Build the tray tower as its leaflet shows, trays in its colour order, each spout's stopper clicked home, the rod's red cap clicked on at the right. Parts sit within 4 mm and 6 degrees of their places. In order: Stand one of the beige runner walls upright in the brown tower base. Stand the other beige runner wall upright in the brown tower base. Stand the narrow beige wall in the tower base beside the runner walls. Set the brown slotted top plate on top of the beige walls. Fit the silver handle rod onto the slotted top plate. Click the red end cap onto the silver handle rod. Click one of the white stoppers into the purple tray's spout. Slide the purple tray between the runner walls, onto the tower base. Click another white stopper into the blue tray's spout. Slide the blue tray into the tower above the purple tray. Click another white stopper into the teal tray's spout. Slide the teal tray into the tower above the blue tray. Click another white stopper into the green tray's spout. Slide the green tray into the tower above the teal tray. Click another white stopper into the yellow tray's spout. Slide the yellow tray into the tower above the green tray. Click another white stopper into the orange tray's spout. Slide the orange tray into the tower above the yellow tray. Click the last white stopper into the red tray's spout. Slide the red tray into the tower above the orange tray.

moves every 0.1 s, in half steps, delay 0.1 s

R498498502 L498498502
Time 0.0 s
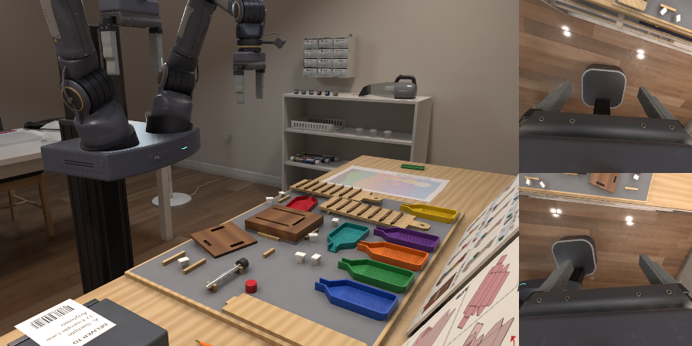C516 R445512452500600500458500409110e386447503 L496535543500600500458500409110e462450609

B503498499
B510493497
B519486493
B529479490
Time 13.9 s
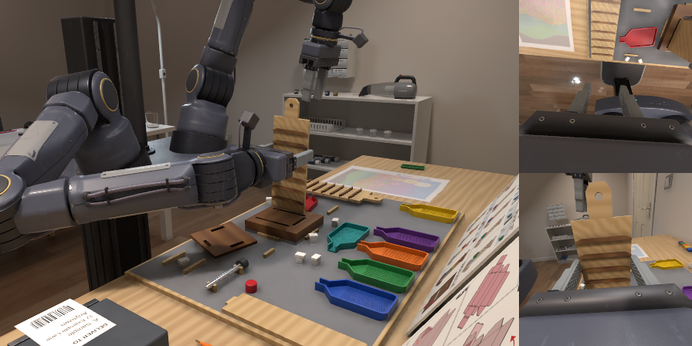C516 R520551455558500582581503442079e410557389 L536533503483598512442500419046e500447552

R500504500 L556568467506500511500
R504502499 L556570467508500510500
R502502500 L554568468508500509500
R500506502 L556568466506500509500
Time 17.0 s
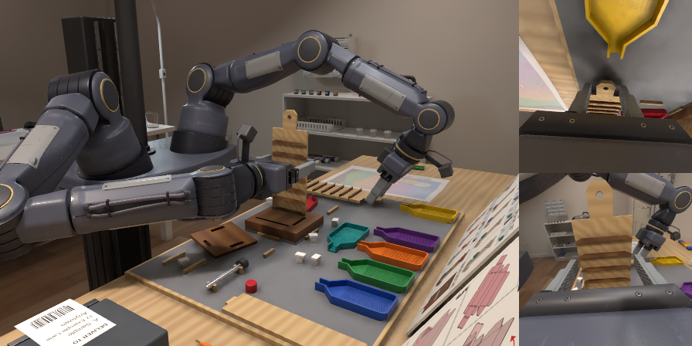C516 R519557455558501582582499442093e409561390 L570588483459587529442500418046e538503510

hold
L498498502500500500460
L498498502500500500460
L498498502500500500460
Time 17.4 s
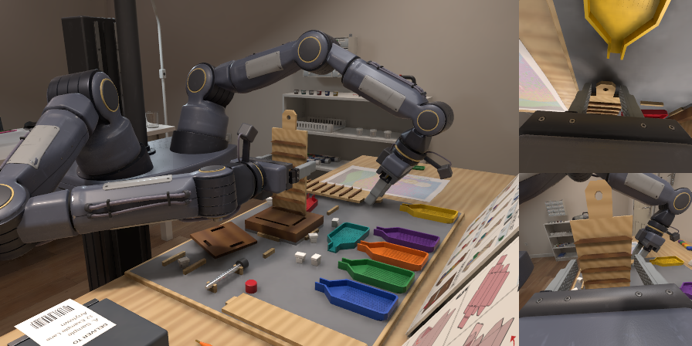C516 R519557455558501582582499442093e409561390 L570588483459587529442500418046e538503510

L498498502500500500460
L498498502500500500469
hold
R495498497
R481498478e478506505
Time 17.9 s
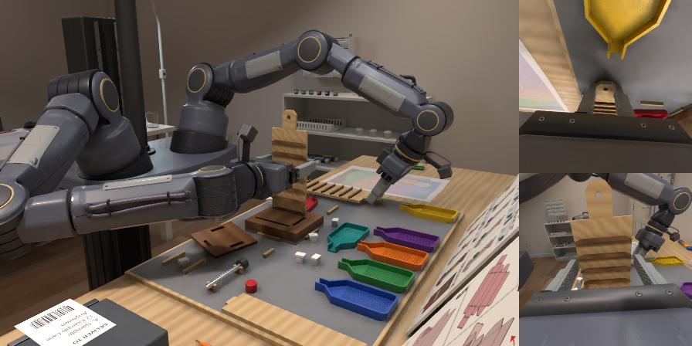C516 R519557455558501582582499442093e409561390 L570588483459587529442500418029e538503510

R469498460
R475500469
hold
hold
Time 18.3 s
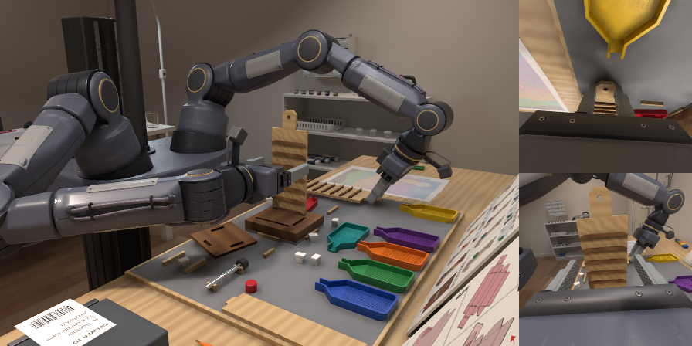C516 R515557449558501581582499442093e404561391 L570588483459587529442500418029e538503510

hold
hold
R500504480498512511469 L498474502
R501510457496522521500 L496452501498502498500
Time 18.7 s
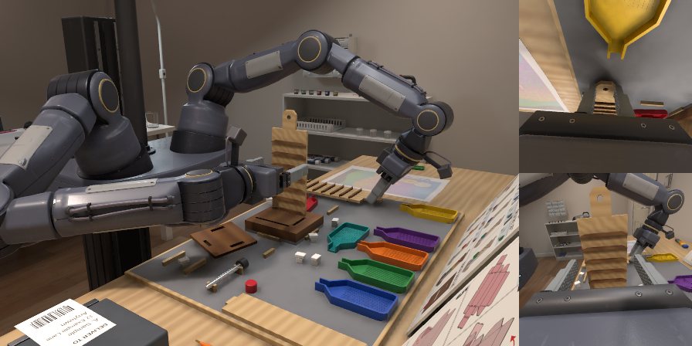C516 R515557449558501582582499442093e404561391 L570588483459587529442500418029e538503510

R501512447496526528500 L475446497487508497500
R501514449496526528500 L452456494477516497500
R501514447496526528500 L439456493471522498500
R501514447496526528500 L437458491469522498500
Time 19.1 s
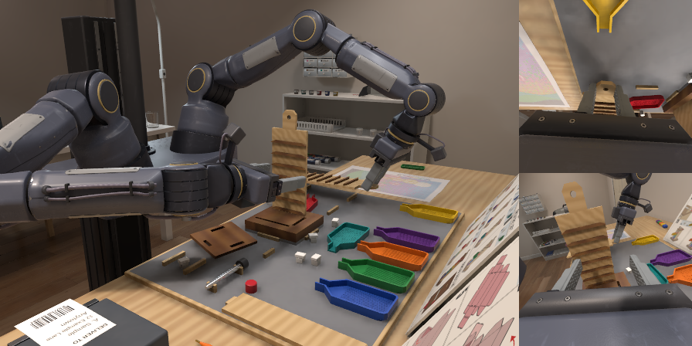C516 R516560439570514570569511429072e397549387 L565578482463590523437494422029e534489514

R501514447494526528500 L436458489469522496500
R499514447494526528500 L437458491469522496500
R499514447496526528500 L437456491469522496500
R499514447496526528500 L439458493469522498500
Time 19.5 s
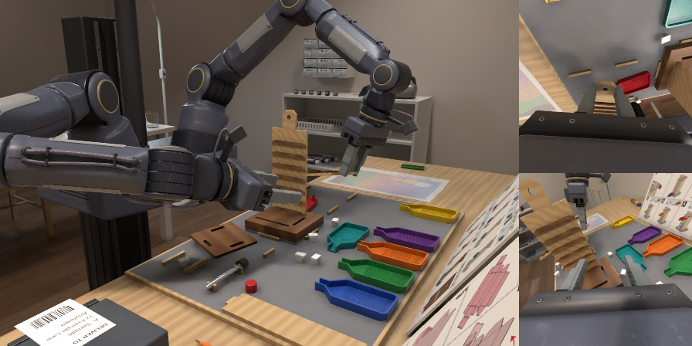C516 R516563427577532555551521417062e394532385 L552570480468595508425480437029e527472525

R498514445496526528500 L437458491469522496500
R499512447496526528500 L439458493471520496500
R497514447496526528500 L437458491471520496500
R497514446494526528500 L437456491469522498500
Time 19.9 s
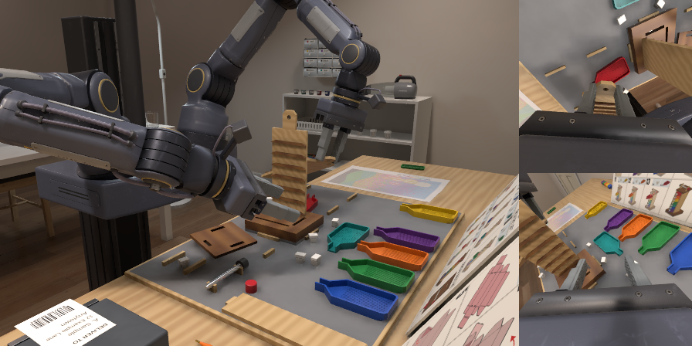C516 R516566415578548540530527408062e396512385 L539561477472595491416471455029e520461537

R497514446494526528500 L437456493469522498500
R497512446496526528500 L437456491469522496500
R495512446496526528500 L435456491469522496500
R493512448496526528500 L437456491471522496500
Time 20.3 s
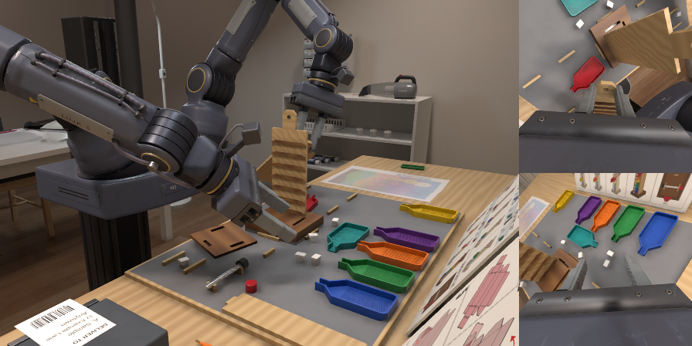C516 R515570403572565523506527404062e404493389 L526552475472592474409465477029e513454549

R493512446494526528500 L437454493471522496500
R493512446494526528500 L435454491469522496500
R493512446494526528500 L435456491469522496500
R493512446496526528500 L435456493469522496500
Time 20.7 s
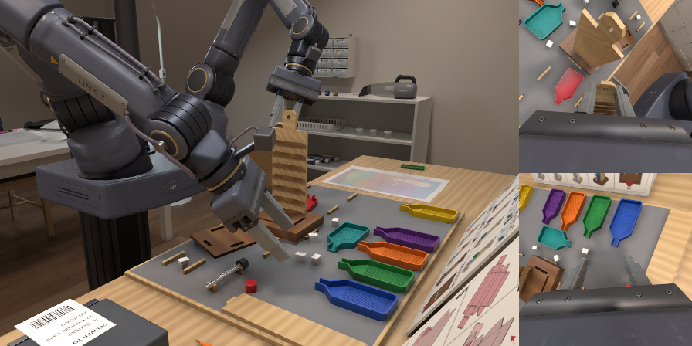C516 R514573392561579508483523404062e416479396 L512543473469586458406466500029e506451559

R491510447496528528500 L435454493469522496500
R489510447494528528500 L435454491469522496500
R491510449494526528500 L438454489471522496500
R491512449496526528500 L444456487471522496500
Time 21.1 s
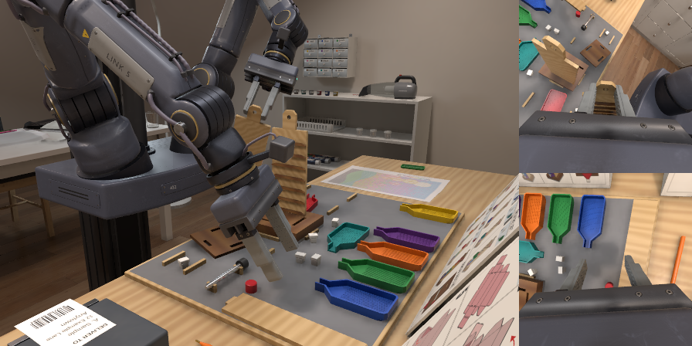C516 R512575380544589495461514409062e429473403 L499534470464575445407472522029e499449566

R489512447496526528500 L455460479469522496500
R490508451495524526500 L472466467469522496500
R494504471496514517500 L501476449471522496500
L530484432473520498500
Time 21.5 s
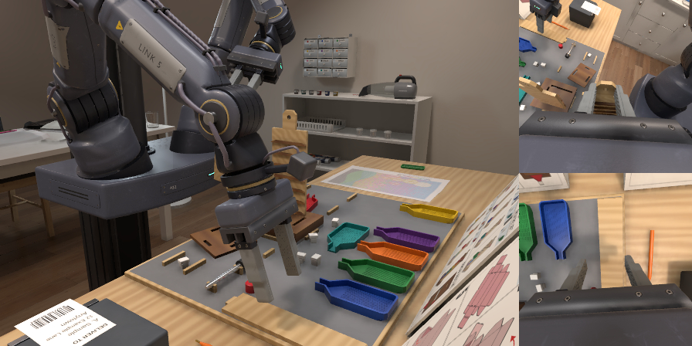C516 R510577369524596486443502418062e441474407 L489526465457564436411482542029e498448568

L555496423479514498500
L569506422483510497500
L574510425485508497500
L571512432487508499500
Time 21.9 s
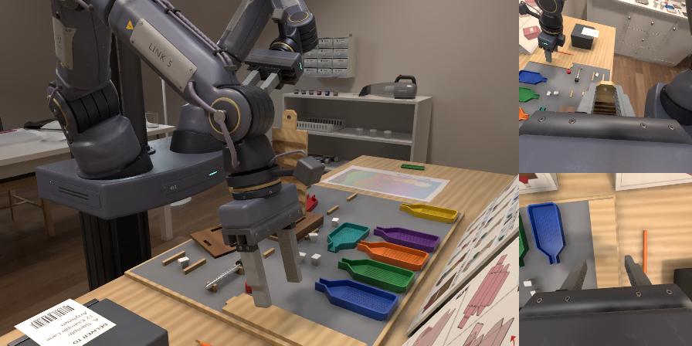C516 R510578367521597484441499419062e443474407 L500525450450554432417491554029e516456558

L546516455
L517518482496502499500
L500510500
hold
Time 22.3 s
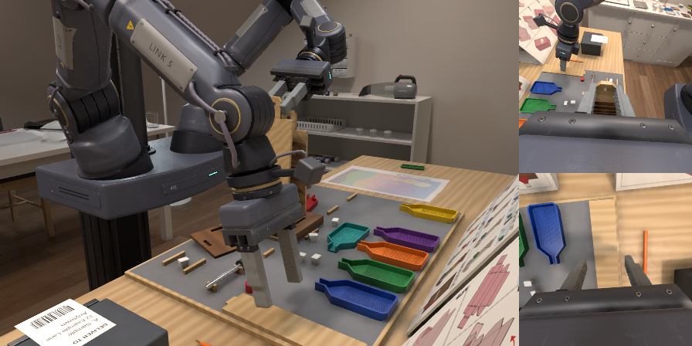C516 R510578367521597484441499419062e443474407 L510528439448550431419495558029e526465549

hold
hold
hold
L500504500500498500500
L500508500
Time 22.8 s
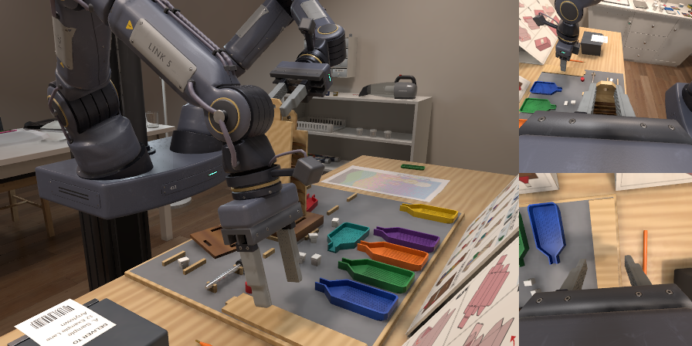C516 R510578367521596484441499419062e443474407 L510529440448550431419496558029e526465549

L500506500
hold
L498498502502500498500
hold
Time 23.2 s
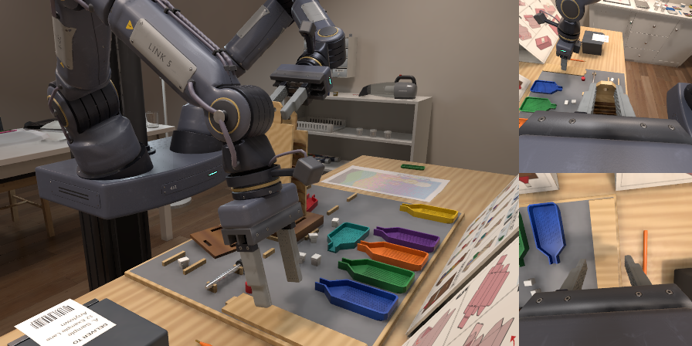C516 R510578367521596484441499419062e443474407 L510530439448550430418496558029e527465549

L498498502500500500500
R500502500
R505530497502502500500 L498500502
R509556492 L498502502498500500500
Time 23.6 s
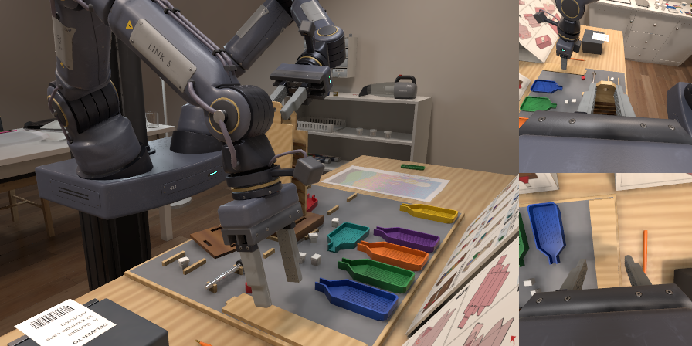C516 R510578367521596484441499419062e443474407 L510530439448550431418496557029e527465549

R509556492 L498506500
R507536494500500500460 L498506502
R502516500500500500460 L500504502
R498504500500500500460e499508494 L504502499
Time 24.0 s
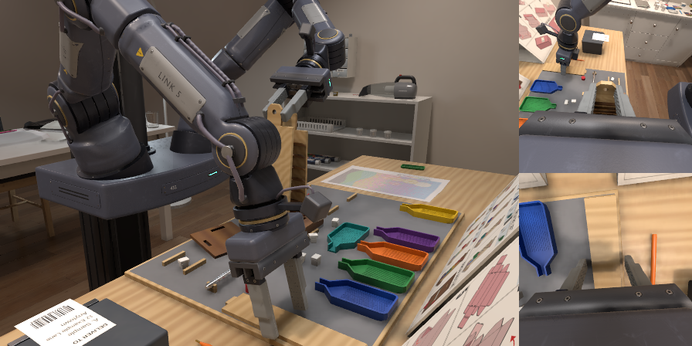C516 R513588366521597485441500420062e447481404 L510531439448550430418496558029e527466549

R498498500500500500460e495504495 L502502500
R498496502500500500460e497504497 L497504503498500498500
R500498502500500500490 L491510506497500497500
R498498502500500500490 L488512509495500495500
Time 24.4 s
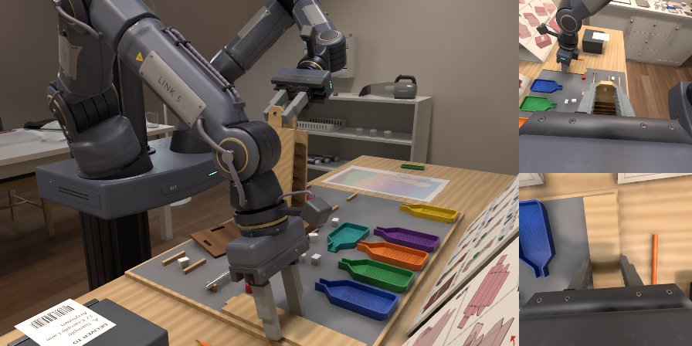C516 R512589366521597485441500419046e447482403 L511532439448550430418496558029e528467549

R498498500500500500490 L490516508497500495500
L491516504e501502494
L494510501
hold
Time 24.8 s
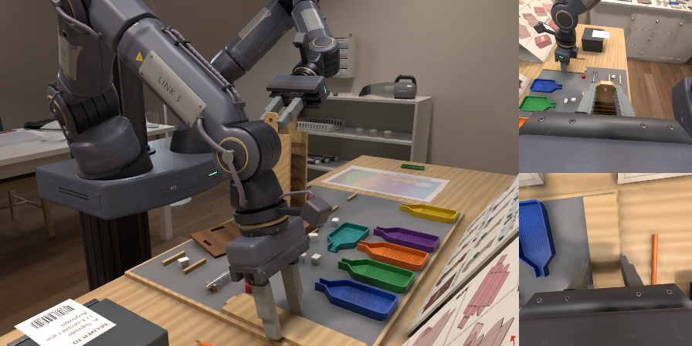C516 R512589366521597485441500419046e447482403 L509536440450550429418500558029e529467549

hold
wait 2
R500474502 L498502502500500500517
R499452506500502500500
R494452522510510500500
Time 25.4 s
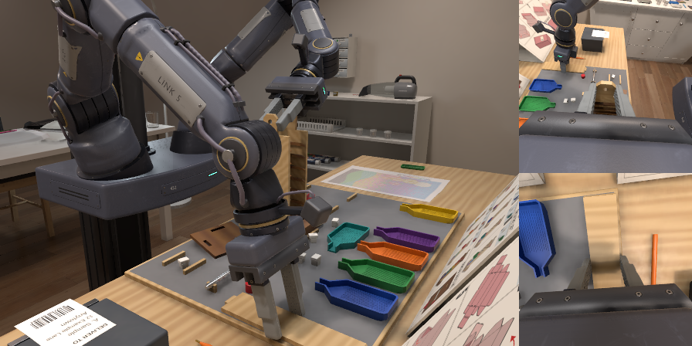C516 R512587366521597485441500420046e446482404 L508536440450550429418500558029e528467549

R492470539523518501500
R489480545529522502500
R490480547531524500500
R490478549531524500500
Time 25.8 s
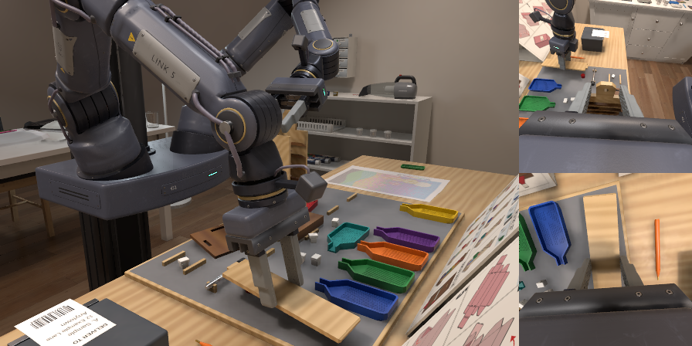C516 R511580372519598496432510427046e443478405 L508536440450550429418500558046e528467549

R490478549531522502500
R492478549531522502500
R490478547531522502500 L500498502
R490478547529522502500
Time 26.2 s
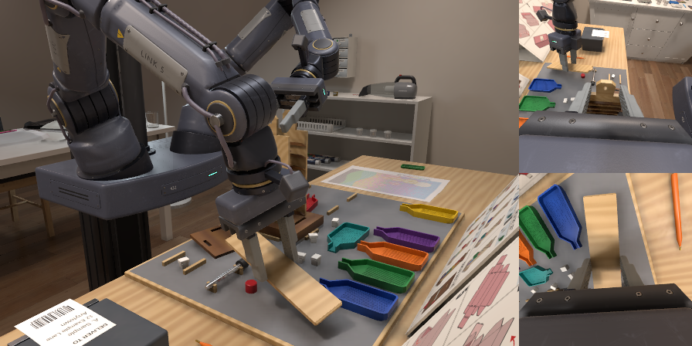C516 R509576382519597515421524444046e439476404 L508536440450550429418500558046e528467549

R492476549529524502500 L501496506
R492476549531524502500 L513484522
R492476547531524500500 L524468536502498500480
R492476549531522500500 L519446522510490500500
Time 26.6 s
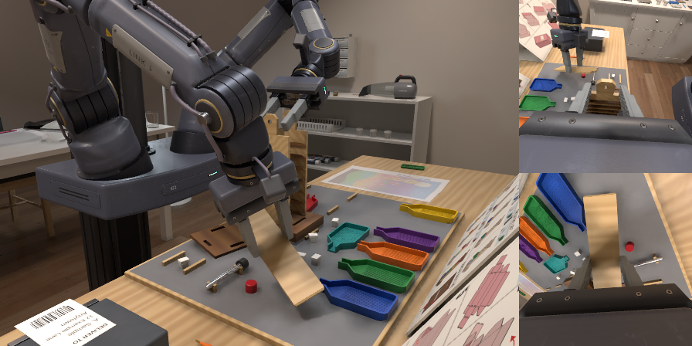C516 R508571391522592532412533465046e436475404 L510535442450550429418500558046e528466550

R492476547529522500500 L505432497521480502500
R491476545531522502500 L495444478525474501500
R493476544531524502500 L495468477525472501500
R495476544531524502500 L497486478525472501500
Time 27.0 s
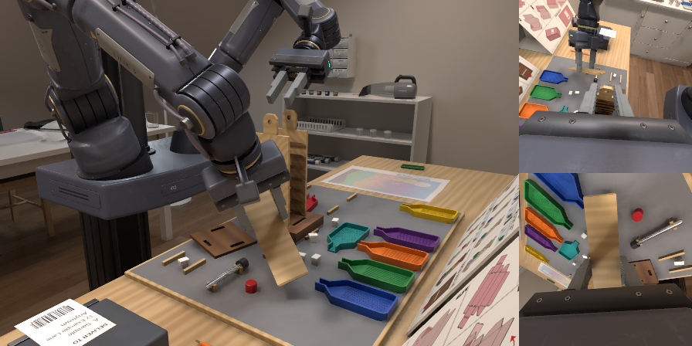C516 R506566401528584547408538487046e431474403 L512524443458558430412493547026e517457552

R495478542529522500500 L496494482525472501500
R494478540529522500500 L496494482525472501500
R496478538529522502500 L496498482525472503500
R497478535531522502500 L496500482525472503500
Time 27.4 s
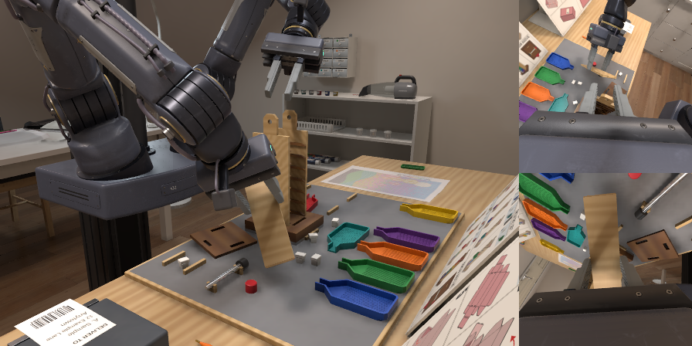C516 R505562410537572558408537512046e426473402 L512522438472571435405486526026e508452547

R499482533531524502500 L496502482525472501500
R498482529529524500500 L496502482525472501500
R500484527529522500500 L496502482525472501500
R501486522529522500500 L495504485525472501500
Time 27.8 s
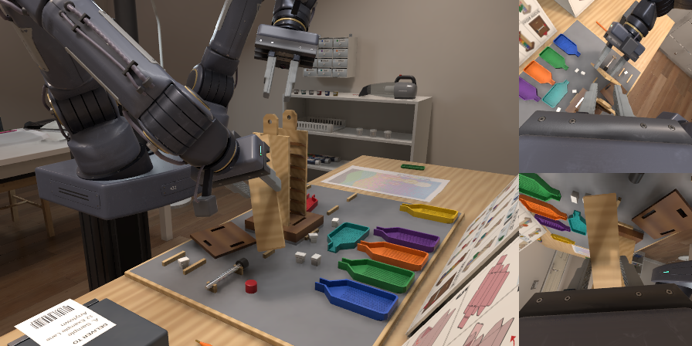C516 R505558417547559566412531535046e422473402 L511522434483581445402482503026e501449538

R502488520531522502500 L495504485525472501500
R505488515531524502500 L495504485527472502500
R506490511531524502500 L495504485527472502500
R506492507529522500500 L495504485525472501500
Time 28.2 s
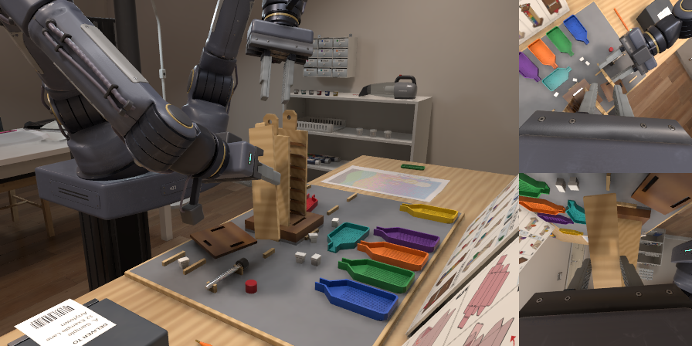C516 R506556420558544569419520555046e419475399 L510523430492591458404482480026e496449528

R506494507529522500500e482524481 L495502487525472501500
R506494507529522500500e480524482 L493502487525472501500
R507494505527522500500 L493504487525474501500
R505496505516514501500 L493504487525474501500
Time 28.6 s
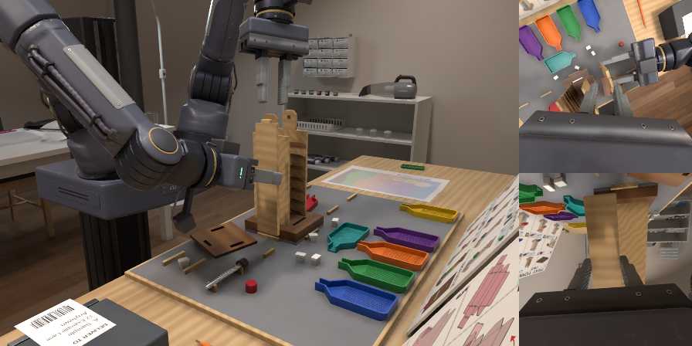C516 R507555421569530566429506571046e415480396 L509524426498597475410487457026e491452515

R501498504 L495502487525472501500
L495502485525472503500
R498498502500500500500 L493502485523474501500
L494500493515484501500
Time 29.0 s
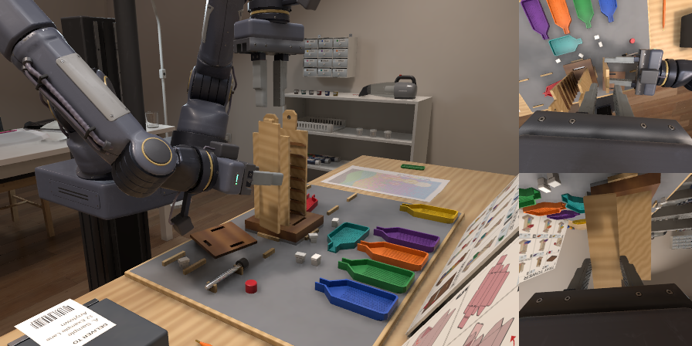C516 R508554421573525564434500575046e414481395 L508525422500600494421496439026e488460502

hold
hold
hold
hold
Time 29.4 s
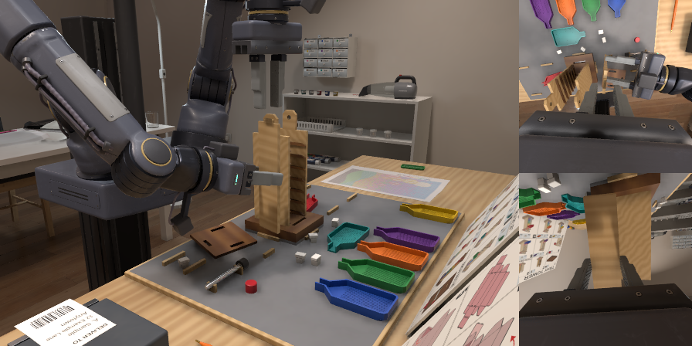C516 R508554421573525564434500575046e414481395 L507525421500600500426500433026e487463497

hold
L501526504
L503550503500502498500
L503552503
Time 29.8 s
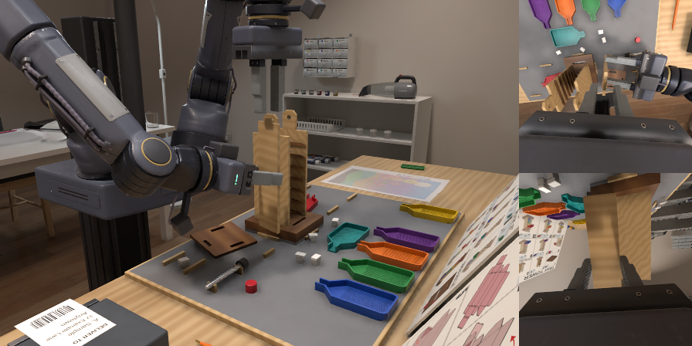C516 R508554421573525564434500575046e414481395 L508529421500600500425500433026e487463497

L501534504
L499516504
hold
hold
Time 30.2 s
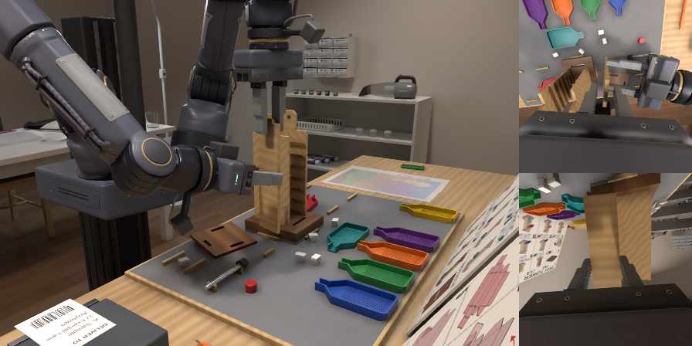C516 R508554421573525564434500575046e414481395 L508535421500600500425500434026e487464497

L498498502498500500474
hold
hold
hold
hold
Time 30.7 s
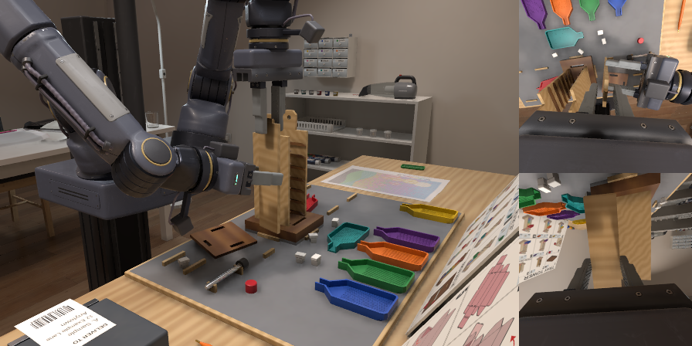C516 R508554421573525564434500575046e414481395 L508535421500600499425500434022e487464497

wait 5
R500498502500500500516
hold
hold
L499500504
hold
hold
hold
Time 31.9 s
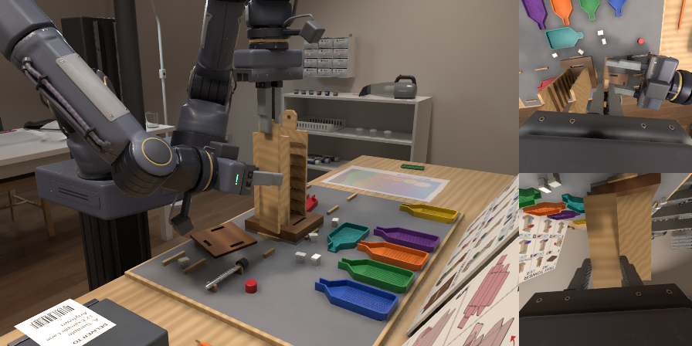C516 R508554421573525564434500575046e414481395 L508535421500600499425500434005e487464497

hold
hold
hold
R484492491
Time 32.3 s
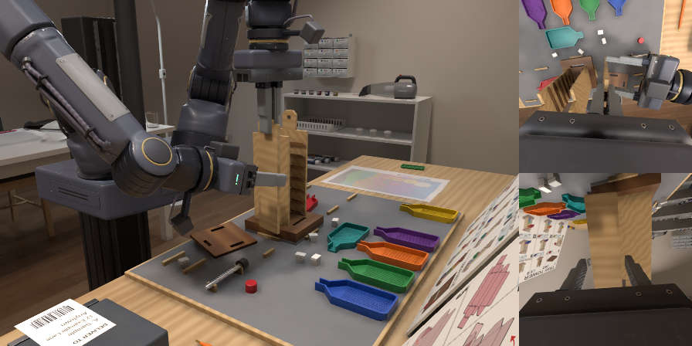C516 R508554421573525564434500575062e414481395 L508535421500600499425500434005e487464497

R456484466
R447488464495500507531 L511486502500508500500
R463508488486498519500 L529468500500524500500
R482522510480496529500 L541460501500536500500
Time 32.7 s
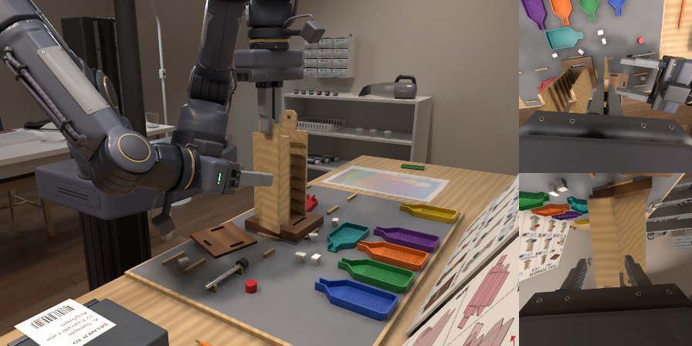C516 R501552416572528563434499575062e410478397 L508534421500600499424500436005e488464497

R487528515477496534500 L542464505500540500500
R484528514477498534500 L535474509500538500500
R483526514477498534500 L529482512500538500500
R483526514477496534500 L524488515500538500500
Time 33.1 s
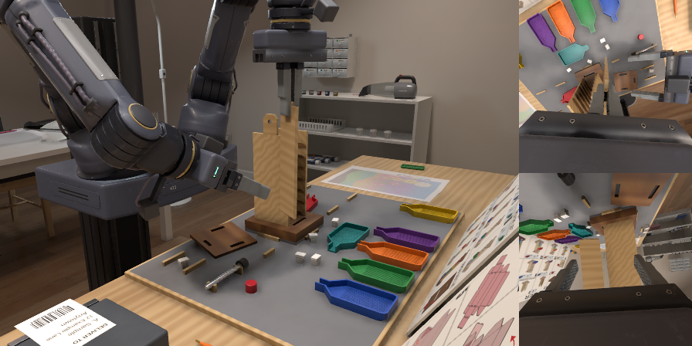C516 R497558417562552559433496574093e413469404 L517528422500600500409500458005e493466497

R483526514478496531500 L522492518500538498500
R482526512476496532500 L520496518500538498500
R480524512477498534500 L520498518500538500500
R480524512477498534500 L519500521500538500500
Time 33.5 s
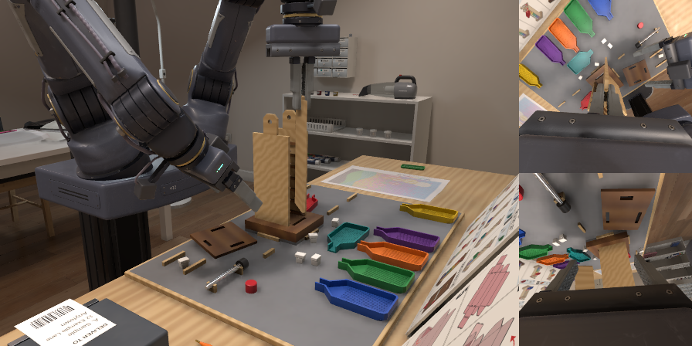C516 R494564420546574549433492573093e419462412 L522526424500600500401500486005e496465499

R480524512477498534500 L517502521500538500500
R482522512477496534500 L515504521500540500500
R482522510476496532500 L515506521500540500500
R480522510476498532500 L513510524500538498500
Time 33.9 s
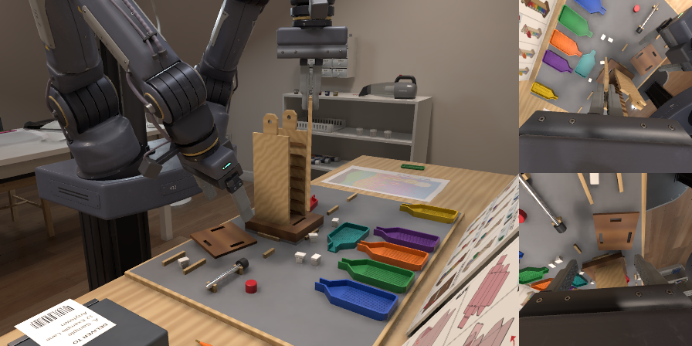C516 R490569422524590536434489574093e427457419 L526527428500600500401500514005e500464502

R478522511477498534500 L510516527500538500500
R480520510478498533500 L502524530500538500500
R480520510478498533500 L497534535500538500500
R484514510481498527500 L489536535500532500500
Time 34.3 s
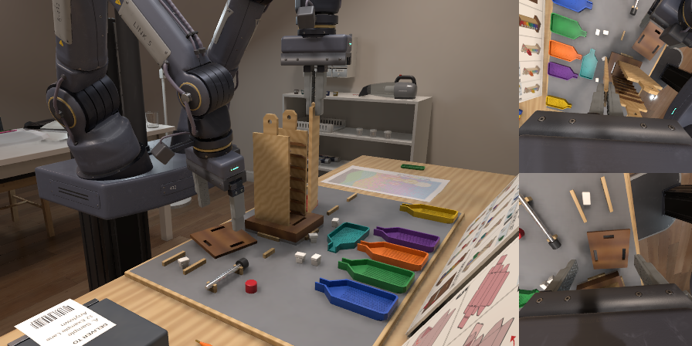C516 R485574423501598520435485575093e437456427 L528531433500600500409500542005e503462507

L484530532500524500500
L479520527500514500500
R498498500 L478512521
L483504514
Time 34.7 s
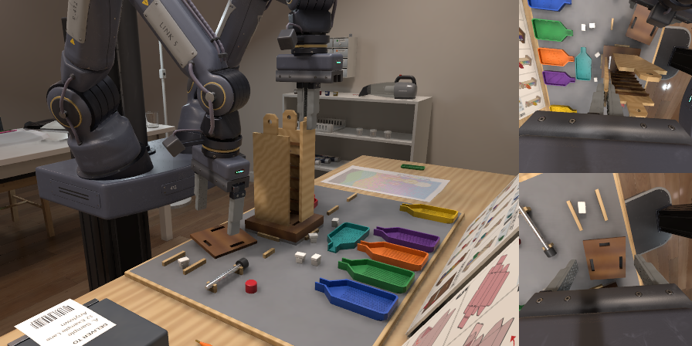C516 R484576424490599512436484576093e444456431 L525537440500600500418500558005e504459513

hold
hold
hold
hold
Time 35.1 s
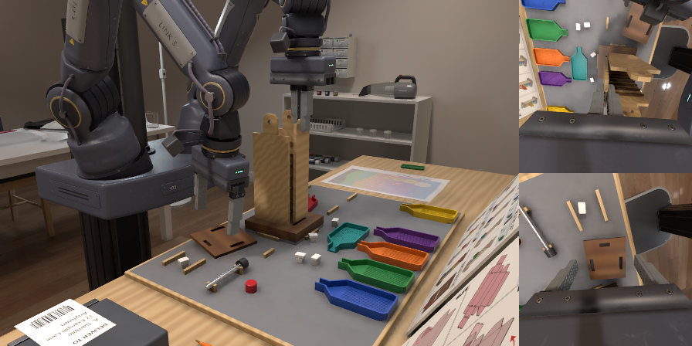C516 R484576424490599512436484575093e444456431 L523538441500600500419500558005e503458514

hold
R495532507e519518486 L498500502498500500500
R492560510500498500500 L497502503
R492560510 L497504503
R495538507500500500460 L498504500
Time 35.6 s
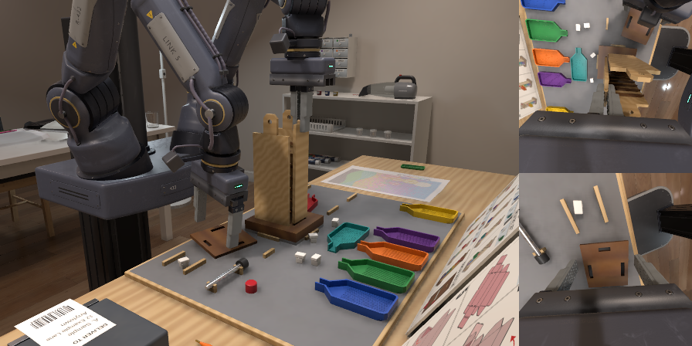C516 R483584425489599512436484575093e447459429 L523539441500600499419500558005e503458514

R497516505500500500460 L498504502
R498504502500500500460
R498500502500500500460 L498502502
R498500502500500500490 L498504502
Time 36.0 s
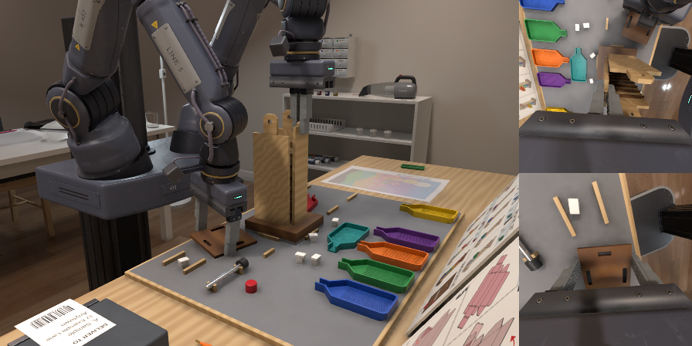C516 R482587426489599512436484575083e450461428 L523540441500600499419500558005e503458514

R498500500500500500490 L498508502
R498500500500500500490 L500512502
L500514502
L498516502
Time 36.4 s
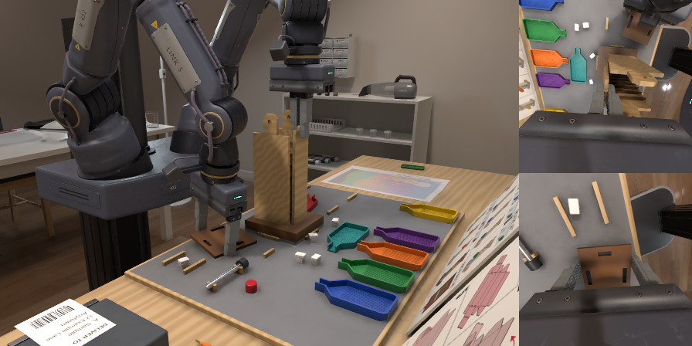C516 R482587426490599512436484575082e450461428 L523542441500600499419500558005e503459514

L498510500
hold
R498500502
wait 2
R498476502 L498498502498500500521
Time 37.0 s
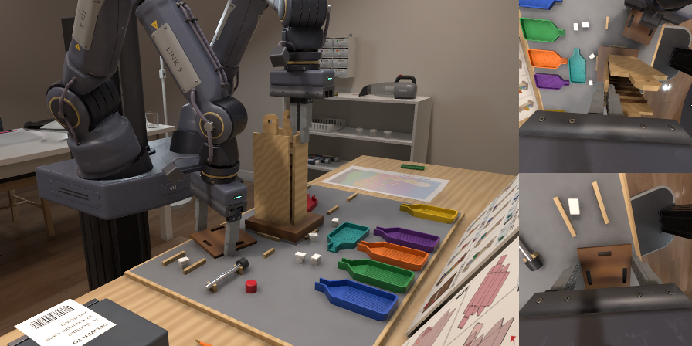C516 R482587426490599512436484575082e450461428 L523544441500600499419500558005e504459513

R500450500500498500500
R503430493500484498500
R503422487501468496500 L498500502500500500500
R504418483501462494500
